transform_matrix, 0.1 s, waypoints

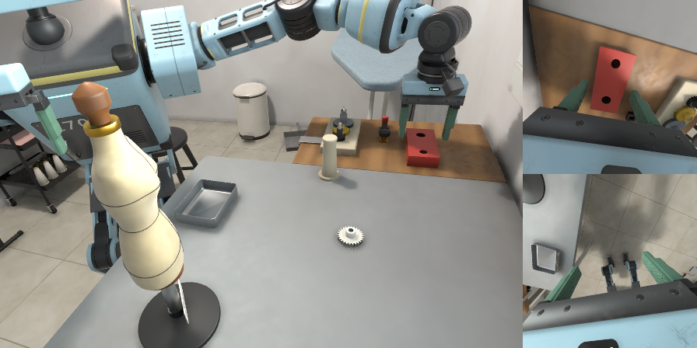R 499 5 192, 0 0 -100, 0 -100 0, 110. L 453 739 49, -1 0 -100, -51 -86 0, 75. Base. Camera 1003 283 410, -82 14 -56, 23 97 -10
right matrix: 1.000 0.000 0.000 0.499 0.000 -1.000 0.000 0.005 0.000 0.000 -1.000 0.192; gripper: 0.110
left matrix: 0.858 -0.513 -0.007 0.453 -0.513 -0.858 0.003 0.739 -0.008 0.001 -1.000 0.049; gripper: 0.075
base: 0.000 0.000 0.000

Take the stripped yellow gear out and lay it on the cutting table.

left matrix: 0.851 -0.525 -0.006 0.441 -0.525 -0.851 0.002 0.731 -0.006 0.001 -1.000 0.079
